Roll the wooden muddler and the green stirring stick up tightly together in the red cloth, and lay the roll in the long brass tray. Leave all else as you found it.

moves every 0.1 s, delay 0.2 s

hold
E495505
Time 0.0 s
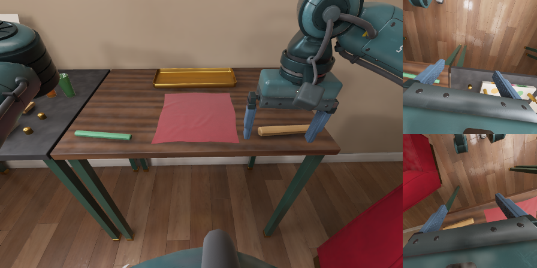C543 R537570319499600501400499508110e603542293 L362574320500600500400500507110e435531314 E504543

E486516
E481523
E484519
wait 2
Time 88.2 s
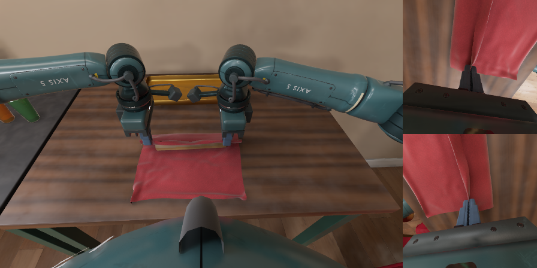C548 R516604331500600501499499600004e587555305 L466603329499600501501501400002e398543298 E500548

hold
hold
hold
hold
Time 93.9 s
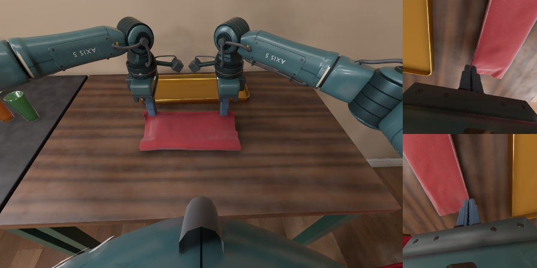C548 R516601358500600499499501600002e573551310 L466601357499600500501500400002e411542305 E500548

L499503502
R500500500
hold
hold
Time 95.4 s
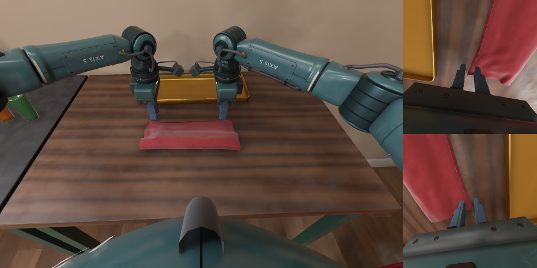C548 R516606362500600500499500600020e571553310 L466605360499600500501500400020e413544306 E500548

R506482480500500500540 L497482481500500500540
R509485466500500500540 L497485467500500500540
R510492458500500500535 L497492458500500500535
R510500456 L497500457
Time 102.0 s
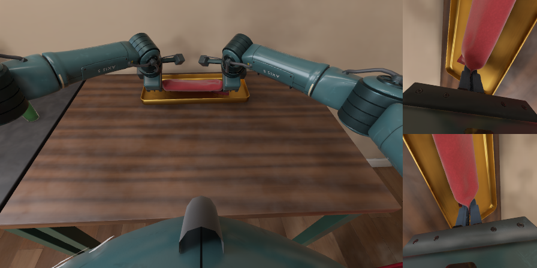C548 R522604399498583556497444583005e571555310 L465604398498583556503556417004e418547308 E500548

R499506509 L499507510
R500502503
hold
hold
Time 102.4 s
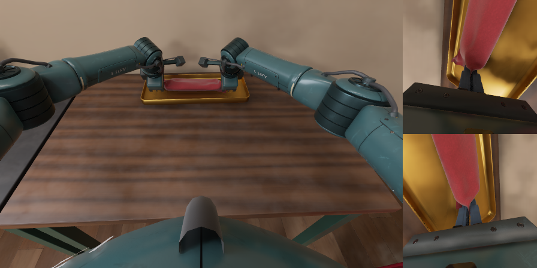C548 R521609405498583556497444583005e562556311 L465608404498583556503556417004e426551310 E500548

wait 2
R501499500500500500535 L499499500500500500537
R501498500 L498498500
R502497500 L498498500
R502497500 L499497500
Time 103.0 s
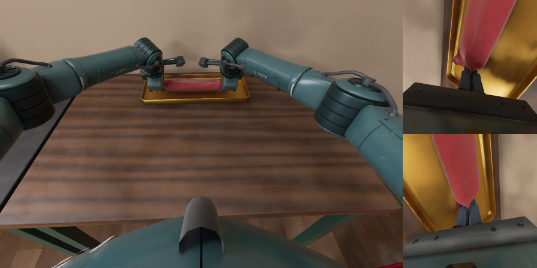C548 R522609405498583556497444583008e562556311 L465608404498583556503556417006e426551310 E500548

R503493500 L498491500
R504486499 L497484500
R506476498 L495474499
R507470495499500500500 L493469494499500500500
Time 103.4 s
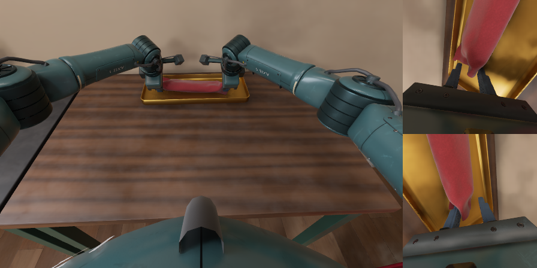C548 R522606405498583556497444583040e563555311 L464606404498583556503556417041e425550310 E500548

R511472485494501500500 L489472485494501500500
R515478475488501500500 L486479475488501499500
R519483467484501500500 L483483467484501499500
R521485462483501499500 L482484461483501499500
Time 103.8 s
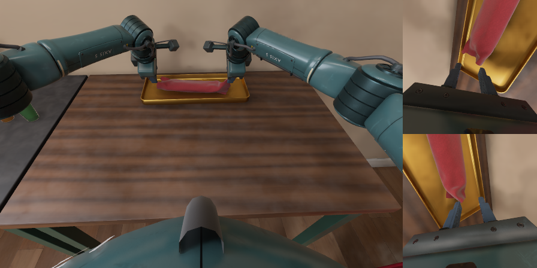C548 R526595402499585553498447585040e569550311 L460594401498585553502553415041e420544309 E500548

R522486460482501499500 L481485459482501499500
R520486461483501500500 L481486461483501499500
R515489470486501500500 L486490470486500500500
R510493480490500500500 L491493480491500500500
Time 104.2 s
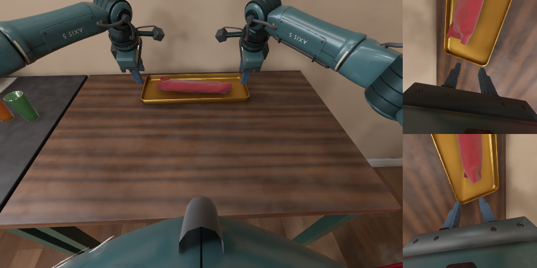C548 R534588387500595532499468595040e579545309 L452587385499595532501532405041e410538305 E500548

R505497490 L496497490495500500500
R502500497498500500500 Le500496500
R500500500 L500500500
hold
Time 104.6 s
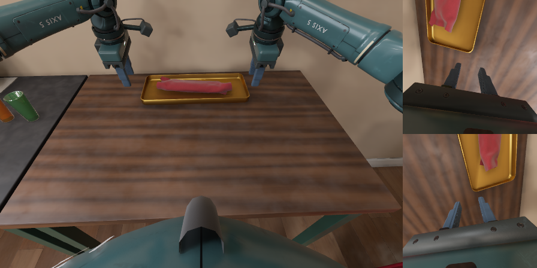C548 R539584378500598518499482598040e583543308 L448584376499598518501518402041e406536303 E500548

hold
hold
hold
hold
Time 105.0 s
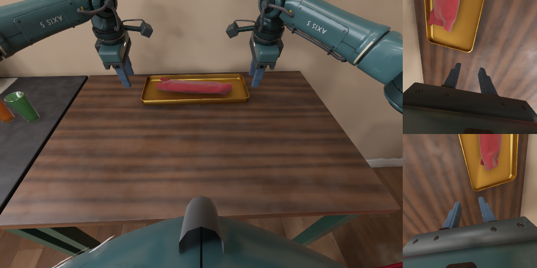C548 R539585378500598518499482598040e583543308 L448584376499598518501518402041e407536303 E500548

hold
hold
hold
hold
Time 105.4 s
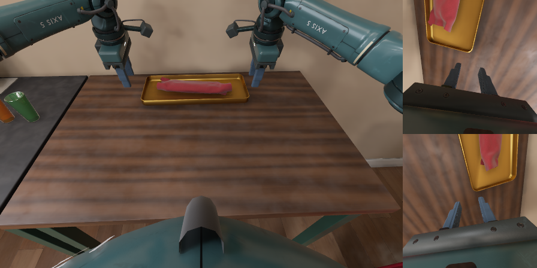C548 R539585378500598518499482598040e583543308 L448584376499598518501518402041e407536303 E500548

hold
hold
hold
hold
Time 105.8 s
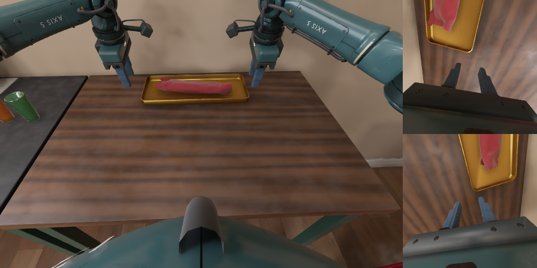C548 R539585378500598518499482598040e583543308 L448584376499598518501518402041e407536303 E500548

done
